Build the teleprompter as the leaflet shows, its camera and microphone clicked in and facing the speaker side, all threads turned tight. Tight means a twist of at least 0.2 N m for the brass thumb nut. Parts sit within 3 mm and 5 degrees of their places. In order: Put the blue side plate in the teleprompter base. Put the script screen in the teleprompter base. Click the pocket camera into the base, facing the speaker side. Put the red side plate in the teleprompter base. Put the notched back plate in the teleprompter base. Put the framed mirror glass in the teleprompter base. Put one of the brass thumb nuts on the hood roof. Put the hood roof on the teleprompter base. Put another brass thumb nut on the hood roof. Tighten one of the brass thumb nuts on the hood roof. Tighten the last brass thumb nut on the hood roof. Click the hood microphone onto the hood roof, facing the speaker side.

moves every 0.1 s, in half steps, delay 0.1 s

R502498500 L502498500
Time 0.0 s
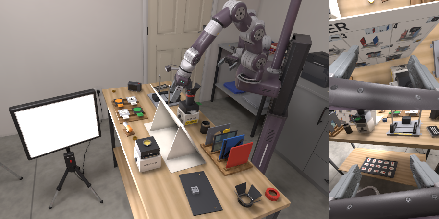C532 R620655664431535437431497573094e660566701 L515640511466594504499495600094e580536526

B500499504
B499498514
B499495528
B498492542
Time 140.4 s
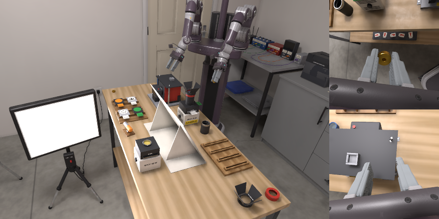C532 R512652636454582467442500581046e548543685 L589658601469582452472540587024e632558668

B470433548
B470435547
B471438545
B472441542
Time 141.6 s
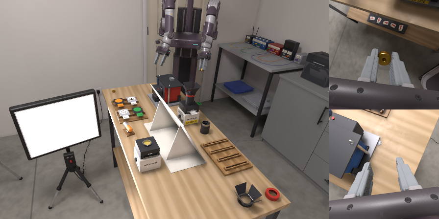C532 R491652658468582453418500557046e509543717 L575657650487582444445541573024e593558728

B499494504
B502490507
B506476516
B509462526
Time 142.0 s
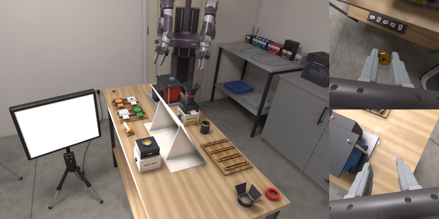C532 R491652658468582453417500556046e507543716 L575657651488582444443540572024e591558729

B512450533
B514444537
B514443538
B513447536
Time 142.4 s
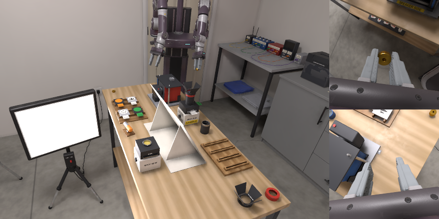C532 R481652649473582450412500548046e493543709 L565657650493582443437541567024e576558728

B511454531
B509467523
B505482513
hold
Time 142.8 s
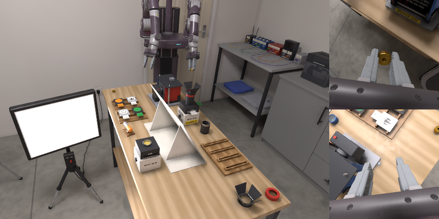C532 R472652639478583448408500540046e480543700 L556658648498582443432541561024e560558728

hold
hold
hold
hold
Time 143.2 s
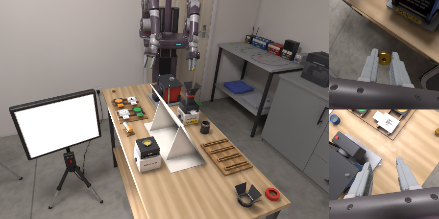C532 R474652639478582448408500539046e479543699 L558657648498582443431540560024e559558728

hold
hold
hold
hold
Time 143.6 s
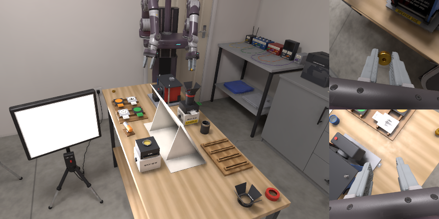C532 R473652638478582448408500539046e479543699 L557658648499582443431541560024e559558727

R484504501502506504500 L490494503506500506500
R464512499506512506500 L478492504513502509500
R438524497513520509500 L470492504517504513500
R417532494519528513500 L466488504519504515500
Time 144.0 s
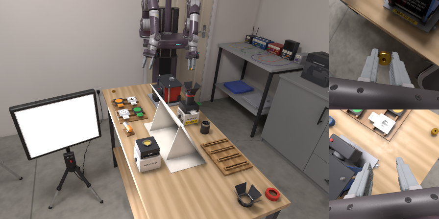C532 R470653638474583450410497543046e478544697 L555657648496584446430536562024e559556725

R406536497523534510500 L466486504521502515500
R402538497525538506500 L464486505521502515500
R402540497524540500500 L460484505521500511500
R404540499523540492500 L458482505521500507500
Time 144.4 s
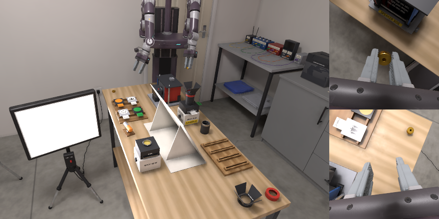C532 R448662636459588475425482563046e469551682 L547654649485591461428517568024e558548716

R408540499519540485500 L458482505522500504500
R411540494516540477500 L456480505522500502500
R413540492512538471500 L442474506523496490500
R415540490506536466500 L434468505525494480500
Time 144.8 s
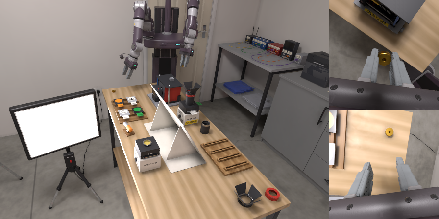C532 R431670636465594497441480578046e457558676 L539651649483595475428505569024e555545712

R421538488497532462500 L446472502518494477500
R429534487491528463500 L466480500511494481500
R447522490490520471500 L486490503503496490500
R469510494493512482500 L498496504
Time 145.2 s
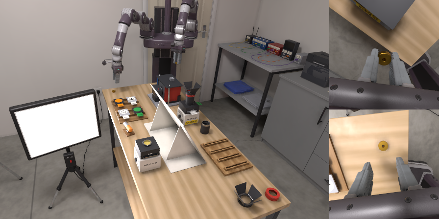C532 R413679633491600503458493591046e438570675 L527646649498599487426507567024e545544708

R488504499495506492500 L504498504500500500500
hold
hold
hold
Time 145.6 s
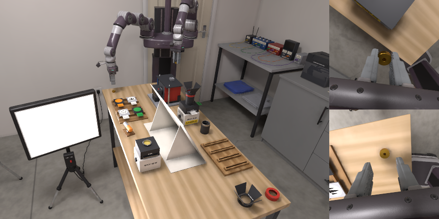C532 R409681632500600500463500593046e432574676 L527645650500599488426508566024e544544708

R502508502 L500498502
R502520504
R504538506
R504550506
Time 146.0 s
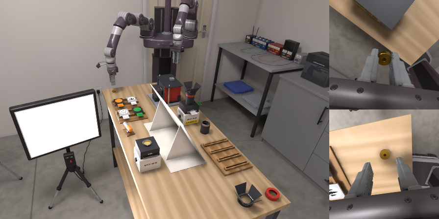C532 R409683632500600500463500593046e432576675 L527645650500599488426508566024e544544708

R504552506
R502546504
R502538504
R502530504
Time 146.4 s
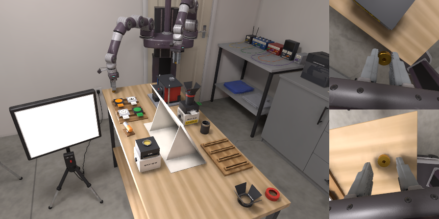C532 R409694633500600500463500593046e431585674 L527645649500599488426508566024e544544708

R500520502
R500512502
R502504502
R502500502
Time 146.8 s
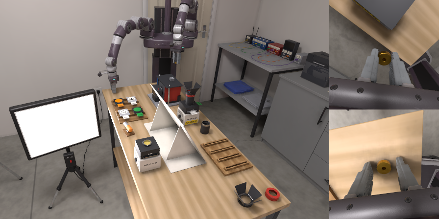C532 R409699633500600500463500593046e431589673 L527645650500599488426508566024e544544708

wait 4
R502496502
hold
hold
hold
R502498504500498500460
R502498504500498500460
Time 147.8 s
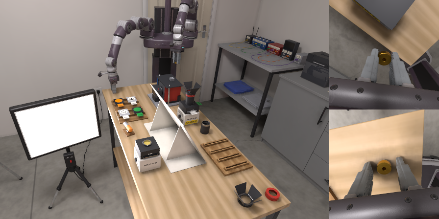C532 R409699633500600500463500593046e431590673 L527645650500599488426508566024e544544708

R502496502500500500466
hold
R502492502
R502484502
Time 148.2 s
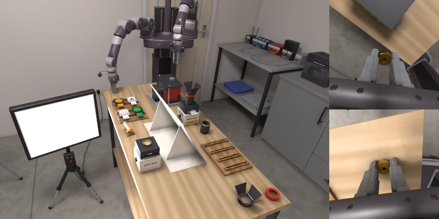C532 R409699633500600500463500593024e431589673 L527645649500599488426508566024e544544708

R510472503500498500500
R523456506500492500500
R543446511500484500500
R563442513500476500500
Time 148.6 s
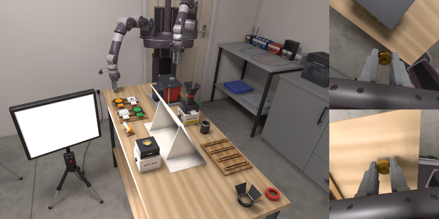C532 R414691634499600500457500590024e434580674 L527645649500599488426508566024e544544708

R575442517502470500500
R584442518502466498500
R586444518502464498500
R584444518500464498500
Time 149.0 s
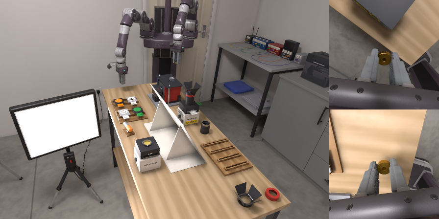C532 R428681636499600500440500580024e441569674 L527645649500599488426508566024e544544708

R580448518500466498500
R576450519502470498500
R563460515502476500500
R547470511502482500500
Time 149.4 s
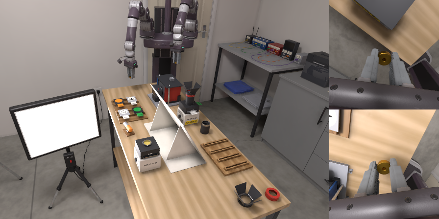C532 R444671639500600500423500564024e452557677 L527645650500599488426508566024e544544708

R527482506500490498500
hold
hold
hold
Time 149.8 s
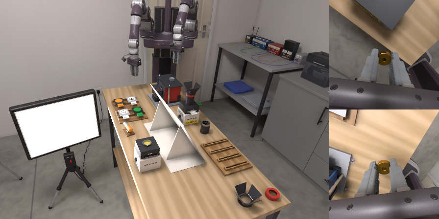C532 R449668640500600500419500559024e456553679 L527645649500599488426508566024e544544708

hold
B500501499
B498508493
B495521480
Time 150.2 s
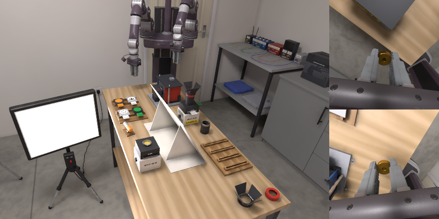C532 R449668640500600500419500559024e456553679 L527645649500599488426508567024e544544708

B492536466
B490548456
R510492505500500502500 B489555450
R506496502 B489557447
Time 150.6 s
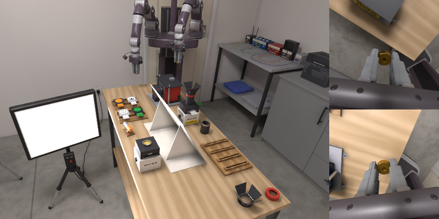C532 R452668653500600500426500567024e462553689 L531645654499599488433508574024e553544710

B489555448
B490548455
B492536466
B495523478
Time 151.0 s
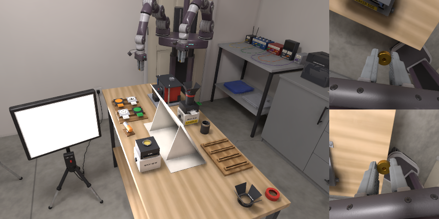C532 R459667669500600500437500578024e476554705 L537645659497599488445508583024e568544711

B498510490
B502505495
B505508492
B509515485
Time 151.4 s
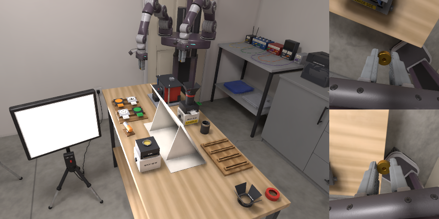C532 R459668671500600500439500579024e477554707 L537645659497599488447508585024e570544710

B512522478
B515528472
B518533467
B521538462
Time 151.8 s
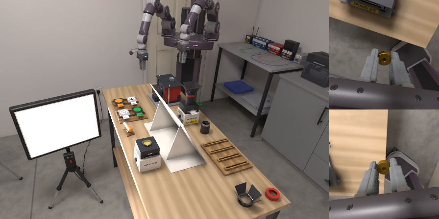C532 R462668671500600500445500583024e481553705 L538645653496599489453508588024e574544703

B523542457
B527547452
B530552447
B531554444
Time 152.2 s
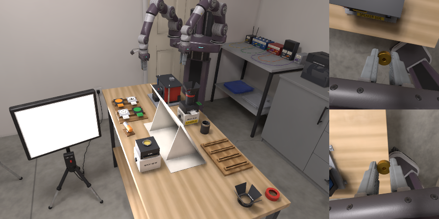C532 R465668671500600500456500590024e488554702 L538645643495599489465508593024e580544689

B533557441
B535559439
B536562437
B537563435
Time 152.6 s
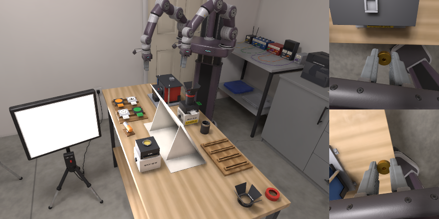C532 R469668669500600500472500596024e498554696 L537645629493599490482508598024e586544667

B538565433
B538565434
B538564435
B537563435
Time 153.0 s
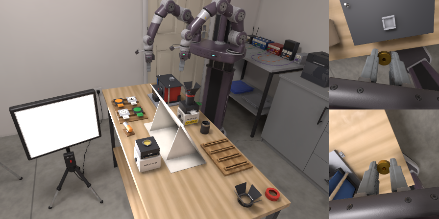C532 R475668666500600500492500600024e507554687 L533645613491599492502508600024e588544642

B536561436
B535559439
B534558441
B532555444
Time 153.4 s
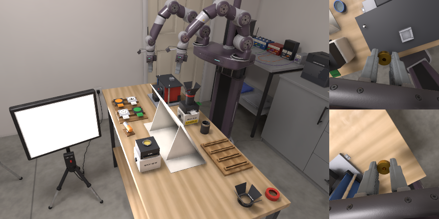C532 R478668663500600500510500599024e515553677 L526645600489599494520508598024e585544618

B529551447
B527547451
B525544455
B522539461
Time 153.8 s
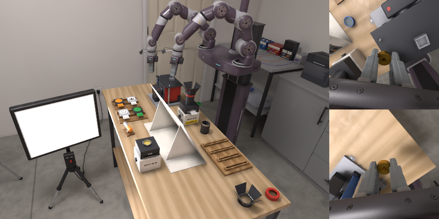C532 R481668660500600500525500597024e519553668 L518645590489599496535508593024e580544598

B519534466
B515528471
B512522477
B509517483
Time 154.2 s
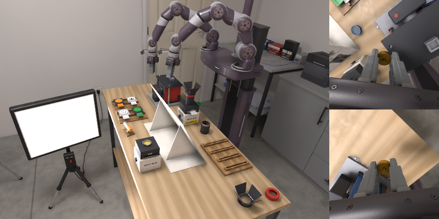C532 R482668657500600500535500594024e521553662 L512646585488599497544508590024e574544586

B506511490
B502505496
hold
hold
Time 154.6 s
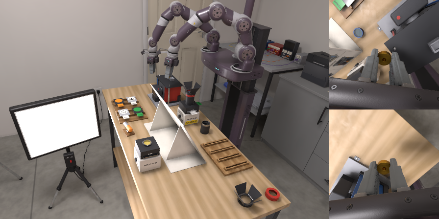C532 R482668656500600500537500593024e522553659 L511645583488599497546508588024e572544581

hold
hold
hold
hold
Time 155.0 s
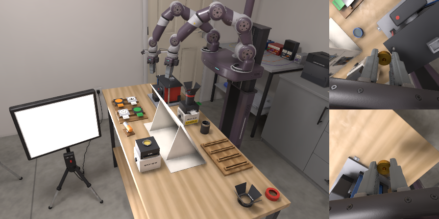C532 R482668657500600500537500593024e522553659 L511645584488599497546508588024e572544581

hold
hold
R509490489500496500500 L504504506502500498500
R516482475500490500500 L507510512502498494500
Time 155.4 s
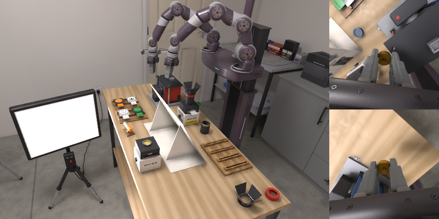C532 R483668657500600500537500593024e522553659 L511645584488599497546508588024e572544581

R525470456500482500500 L511516517503496488500
R536460441500474500500 L514520521505496486500
R541454433500470500500 L511518519505498490500
R543452429500468500500 L511512513503498492500
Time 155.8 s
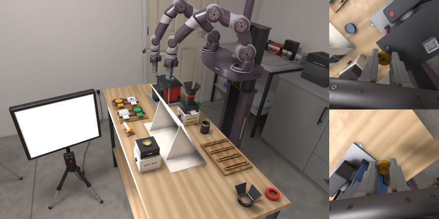C532 R488661647500600500523500597024e526548654 L513649588497600499544502590024e569547583

R541454433498470500500 L507506508
R538458439498472500500 L504500502
R529468454498480498500
R518478469500488498500
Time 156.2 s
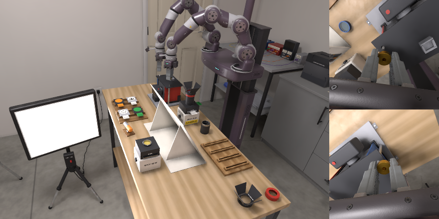C532 R495653633499600500502500600024e535541647 L514651589500600500544500590024e567549584

R509488485500494500500
hold
R504498500
hold
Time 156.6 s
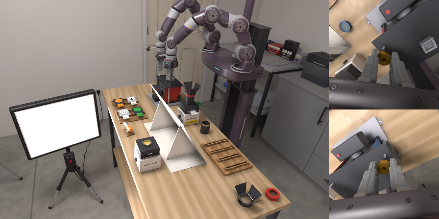C532 R497651630500600500498500600024e538539645 L513651589500600500544500590024e567549583

hold
R502498500
hold
R500500500 L504498498
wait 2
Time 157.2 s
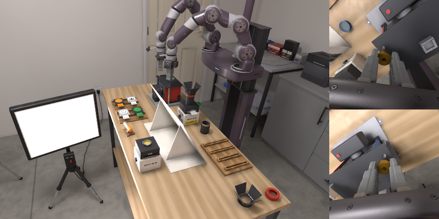C532 R497651630500600500498500600024e537539645 L514651589500600500544500590024e567549583

hold
R504502502 L502504500
R502510502 L502512500
R500518502 L504522498
R500524500502500502500 L504530498
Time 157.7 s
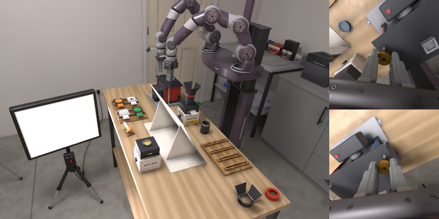C532 R497653631500600500498500600024e537540645 L514653589500600500544500590024e567549583

R502524500 L504530498500500498500
R502522500 L506528498
R502518502 L504524500
R502516502 L504520500
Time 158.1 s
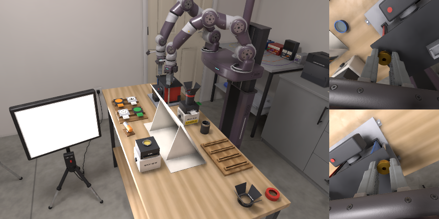C532 R497658631499600501498499600024e534543644 L514659588501600500544499590024e564553583

R502512500 L504516500
R502506500 L504510500
R504504500 L502508500
hold
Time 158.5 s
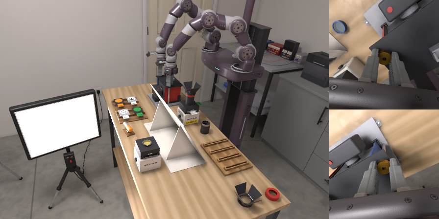C532 R496660631499600501498499600024e533545643 L514662588501600500544500590023e563555584

hold
R502502500500544500500 L502508500498546500500
R502502500500590502500 L502508500498590500500
R502502500500610502500 L502508500500610500500
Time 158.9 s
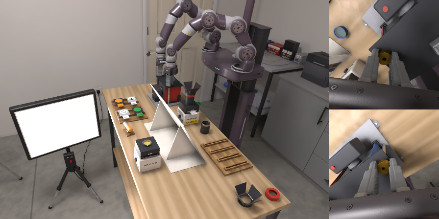C532 R496660631499600501519499598023e532545643 L514662588500600499562500578023e563555584

R502502500500612502500 L502508500500612500500
R502502500500612502500 L502508502500614500500
R502502502500612502500 L502508502500614500500
R502502502498612502500 L504508502500612500500
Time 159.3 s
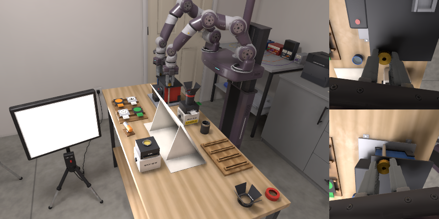C532 R496660631498600502584500554023e533545643 L514662588500600500600500509023e563555584

R502500502498612502500 L504508502498612500500
R504500502498612502500 L504508502498612500500
R504500502498614502500 L504508502500614498500
R504500502500612502500 L506508502500614498500
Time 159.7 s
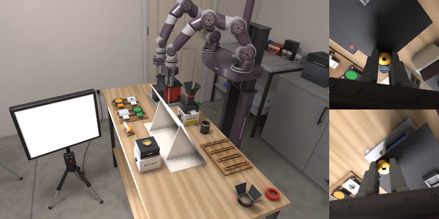C532 R496661631499600501594502466023e533545643 L514662588500600500568500427023e563555584

R504500502500612502500 L506508502500614500500
R504500502500612502500 L506508500500612498500
R504500502500612502500 L506508500498612498500
R504500502500612502500 L506508500498614500500
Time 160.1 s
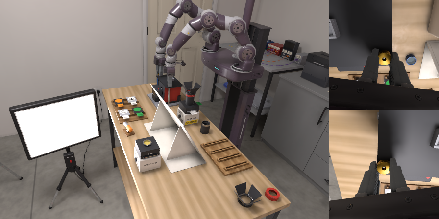C532 R496661631499600501550502413023e533545643 L514662589500600501504500400023e563555584

R506500502500612502500 L506506500500614500500
R506500502500612502500 L506506500500610498500
R506500502500612502500 L506506498498612498500
R506500500500612502500 L506506498498614500500
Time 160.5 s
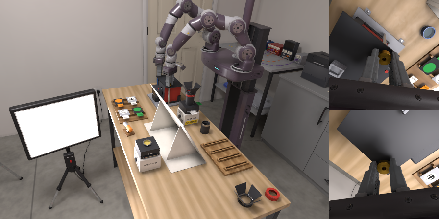C532 R496661631499600501471501404023e533545643 L514662589501600500429501429023e563555584

R506500500500612502500 L506506498500612500500
R506500500500612500500 L506506498498612500500
R506500500500610500500 L504506498498612500500
R506500500500610502500 L504506498500612500500
